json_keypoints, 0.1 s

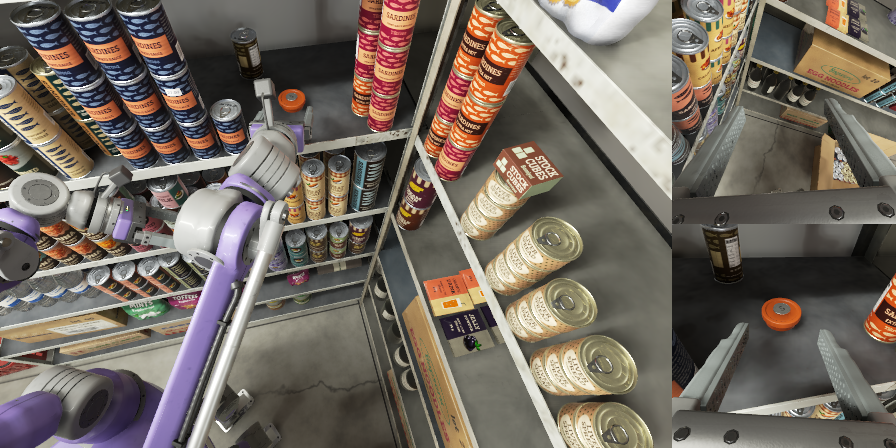R 619 197 363, 67 63 -39, 69 -73 0, 70. L 358 192 222, 61 -48 -63, -27 -87 41, 80. Camera 332 -203 793, 36 33 -87, 70 -71 2
{"right": {"points": [539.2, 120.8, 410.5, 588.3, 229.3, 363.2, 650.1, 163.9, 363.1]}, "left": {"points": [284.4, 249.6, 297.2, 343.9, 148.0, 242.2, 371.2, 235.2, 201.6]}}

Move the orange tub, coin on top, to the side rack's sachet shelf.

{"right": {"points": [541.8, 123.2, 409.4, 590.9, 231.8, 362.2, 652.8, 166.4, 362.1]}, "left": {"points": [284.7, 249.8, 297.2, 344.2, 148.2, 242.1, 371.5, 235.3, 201.5]}}
